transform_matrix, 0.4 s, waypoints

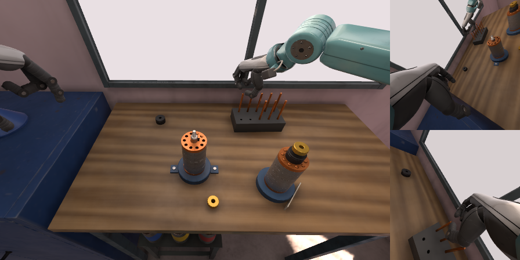R 647 -143 964, 7 4 -100, 86 50 8, 8, tips 18 31 107, 18 64 108, 7 43 74. L 419 289 1078, 0 0 -100, -87 50 0, 48, tips 15 -3 124, 15 -90 125, 6 -44 74. Base. Head 1 46. Camera 189 1 1266, 69 1 -72, 2 -100 0
right matrix: -0.502 0.861 0.075 0.647 0.865 0.501 0.040 -0.143 -0.003 0.085 -0.996 0.964; gripper: 0.008; thumb: 0.018 0.031 0.107; index: 0.018 0.064 0.108; middle: 0.007 0.043 0.074
left matrix: -0.501 -0.866 0.003 0.419 -0.866 0.501 -0.001 0.289 0.000 -0.003 -1.000 1.078; gripper: 0.048; thumb: 0.015 -0.003 0.124; index: 0.015 -0.090 0.125; middle: 0.006 -0.044 0.074
base: 0.000 0.000 0.000
head: 0.017 0.804

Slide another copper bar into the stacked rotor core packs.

right matrix: -0.499 0.863 0.075 0.646 0.867 0.497 0.045 -0.143 0.001 0.088 -0.996 0.947; thumb: 0.018 0.030 0.106
left matrix: -0.501 -0.866 0.002 0.419 -0.866 0.501 -0.001 0.289 0.000 -0.003 -1.000 1.077; gripper: 0.049; middle: 0.006 -0.044 0.073
